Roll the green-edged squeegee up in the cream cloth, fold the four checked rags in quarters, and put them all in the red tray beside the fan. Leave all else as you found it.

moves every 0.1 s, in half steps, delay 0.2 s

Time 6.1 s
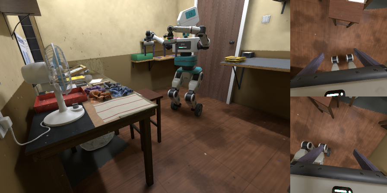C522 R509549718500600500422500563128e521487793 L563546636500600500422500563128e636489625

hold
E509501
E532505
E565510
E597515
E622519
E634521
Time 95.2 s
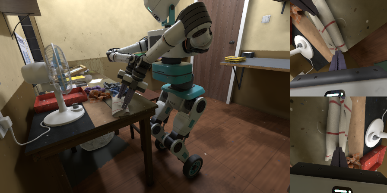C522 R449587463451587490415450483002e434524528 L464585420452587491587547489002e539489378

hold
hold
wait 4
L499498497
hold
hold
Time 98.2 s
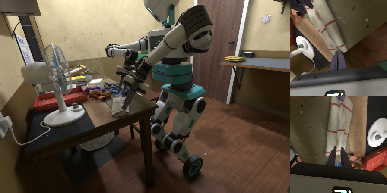C522 R451581466465593493409464482018e432516530 L463586420449585490586550486002e540490377

R502474511506500474500
R500478511504502478500
R502484507502500484500
R500490504502500490500
hold
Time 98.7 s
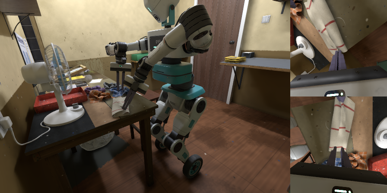C522 R452574469487599498403486481018e430514538 L463586420449585490586550486002e540490377

R500500500
hold
hold
hold
R499508491501500496532
R496514481502500490500
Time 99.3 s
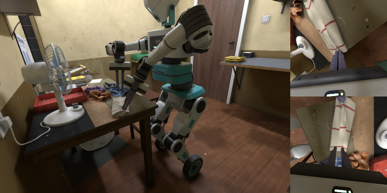C522 R452574469490599498402489481018e430514539 L463586420449585490586550486002e540490377

R496520471503500486500
R495524464502500484500
R495526462503500482500
R495524464502500484500
R498524478501500492500
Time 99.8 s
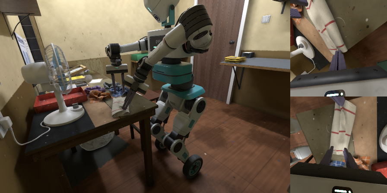C522 R451578463499600501402500481050e431517535 L463586420449585490586550486002e540490377

R498524493
R500524500
R499522502500500500500
R499518502
R500512500
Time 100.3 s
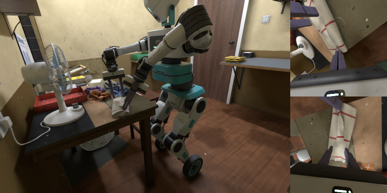C522 R450584458507600502402507481050e432521531 L463586420449585490586550486002e540490377

R500506500
hold
hold
R504500501
R508500501
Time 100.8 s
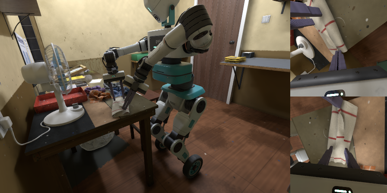C522 R450587458507600502402507481050e433522531 L463586420449585490586550486002e540490377

R512500502e499496502
R516500504e499496502
R516498502e499498502
R518498503
R518496503
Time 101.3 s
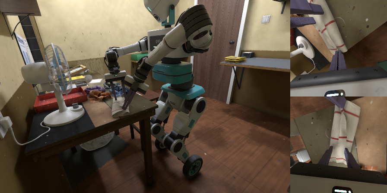C522 R453587459507600502402507481050e432522531 L463586420449585490586550486002e539490377

R516496504
R516498504
R516500504
R518500503
R518502503
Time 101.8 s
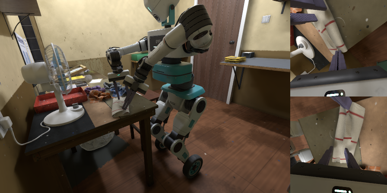C522 R458587460507600502402507481050e433522531 L463586420449585490586550486002e539490377

R516504504
R516504504
R518502503
R520502503
R521502506
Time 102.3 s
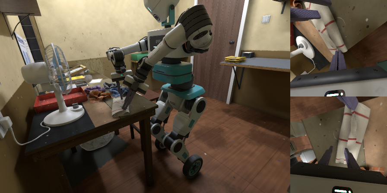C522 R463587461507600502402507481050e433523530 L463586420449585490586550486002e539490377

R521502506
R520502503
R520498503
R518488503
R515476501
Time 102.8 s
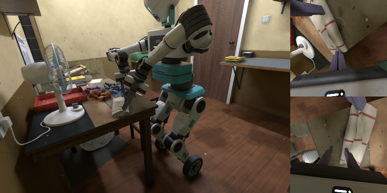C522 R468588462507600502402507481050e433524529 L463586420449585490586550486002e539490377

R510460502
R506452502
R504458501
R502472501
R500486500
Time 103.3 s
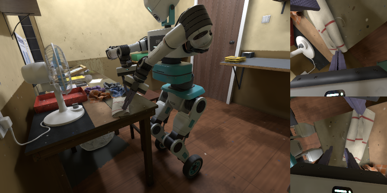C522 R471579463507600502402507481050e433520528 L463586420449585490586550486002e539490377

R500496500
hold
hold
R489502496498500506460
R478506491497500514460e500486496
R466508487496500522460
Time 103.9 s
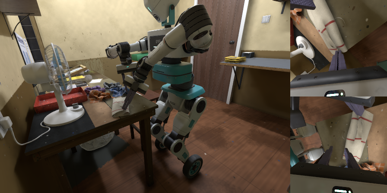C522 R471576462507600502402507481050e433519527 L463586420449585490586550486002e539490377

R459508484494500528500
R455508483493500529500
R455508483495500530467
R455508485495500530500
R455506485493500529500
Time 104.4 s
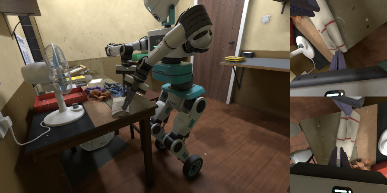C522 R461578459484599497403483481010e433515525 L463586420449585490586550486002e539490377

R457506483493500529500
R459508484494500528500
R470514488497500518500
R484520496499500508500
R492524499
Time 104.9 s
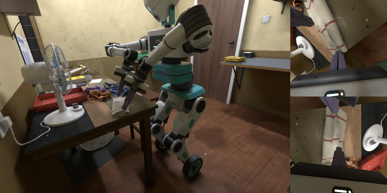C522 R449580454458591492411458482000e434514521 L463586420449585490586550486002e539490377

R494524500
R496520499
R498512499
R500506500
hold
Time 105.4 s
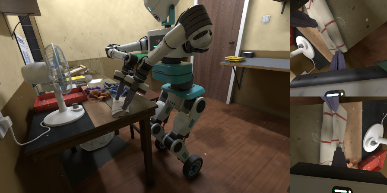C522 R447586454457590492412456483000e435517521 L463586420449585490586550486002e539490377

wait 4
R500502500
hold
hold
hold
R500502500
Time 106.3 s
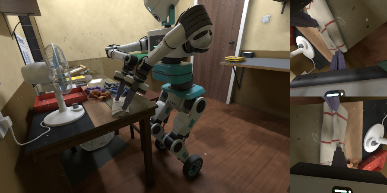C522 R447587454457590492412456483000e435517521 L463586420449585490586550486002e539490377

hold
hold
hold
R500502500
hold
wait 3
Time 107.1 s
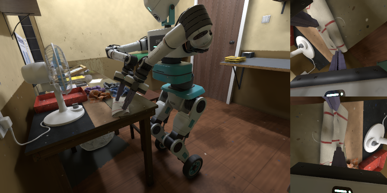C522 R447587454457590492412456483000e435517521 L463586420449585490586550486002e539490377

R500502500
hold
R500502500
R500502500
R500504500
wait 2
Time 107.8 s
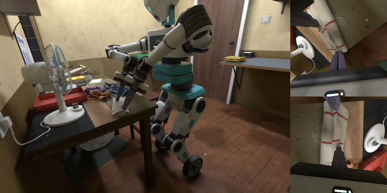C522 R447588454457590492412456482000e435518521 L463586420449585490586550486002e539490377

R500502500
hold
R500502500
R500502500
hold
